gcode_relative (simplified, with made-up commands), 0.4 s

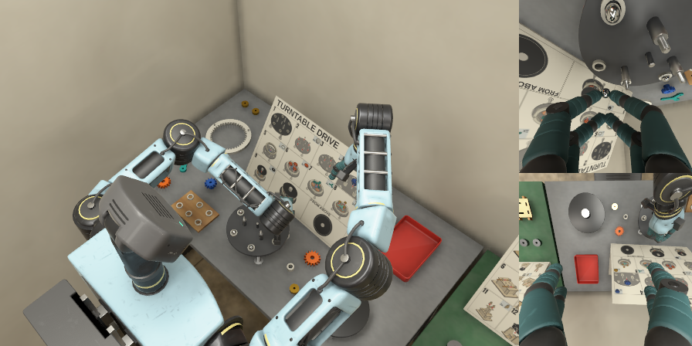R 554 -120 379, 0 0 -100, 0 100 0, 112, tips 19 -66 131, 19 66 131, -19 66 131, -19 -66 131. L 506 102 127, 49 46 -74, -68 73 1, 10, tips 19 13 131, 19 -13 131, -19 -7 131, -19 6 131. Base. Camera -69 -455 1310, 42 45 -79, 70 -71 -4

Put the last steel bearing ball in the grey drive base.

T2 G91 G1 X2.7 Y-4.5 Z-26.4 A0.3 B-0.4 C-1.2 S0.0
T2 M100 (index) 0.0 1.0 0.2
